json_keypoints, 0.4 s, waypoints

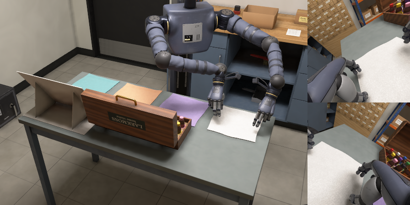R 568 25 855, 13 12 -98, 79 -61 3, 56, tips 15 12 125, 24 82 126, 6 83 126, -10 40 66, -22 39 59. L 689 185 849, -8 -15 -98, -79 61 -3, 56, tips 14 -11 124, 24 -82 126, 6 -83 126, -10 -40 66, -22 -39 59. Base. Camera 1916 -613 1885, -81 17 -56, 21 98 -1
{"right": {"points": [552.7, 11.2, 973.2, 538.1, 48.4, 853.9, 598.1, 2.4, 856.2], "thumb": [15.1, 11.6, 124.6], "index": [24.0, 81.8, 125.6], "middle": [5.9, 82.6, 125.7], "ring": [-10.0, 40.1, 66.1], "little": [-21.7, 39.5, 59.0]}, "left": {"points": [698.9, 204.0, 966.9, 658.6, 208.7, 847.7, 719.0, 162.0, 849.9], "thumb": [14.5, -11.1, 124.5], "index": [23.5, -82.3, 125.6], "middle": [6.3, -82.5, 125.8], "ring": [-9.9, -39.7, 66.2], "little": [-21.7, -39.3, 59.2]}, "base": [0.0, 0.0, 0.000]}

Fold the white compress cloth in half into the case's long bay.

{"right": {"points": [552.3, 12.5, 939.4, 537.7, 50.0, 820.1, 598.0, 3.9, 822.4], "thumb": [15.1, 11.4, 124.6], "index": [23.6, 82.3, 125.6], "ring": [-10.0, 40.1, 66.3], "little": [-21.5, 39.5, 59.0]}, "left": {"points": [695.3, 201.3, 938.1, 656.3, 206.0, 818.4, 716.9, 159.2, 821.3], "thumb": [14.5, -10.9, 124.5], "index": [23.3, -82.6, 125.5], "middle": [6.3, -82.6, 125.8], "little": [-21.5, -39.3, 59.2]}, "base": [-0.1, 0.0, 0.000]}
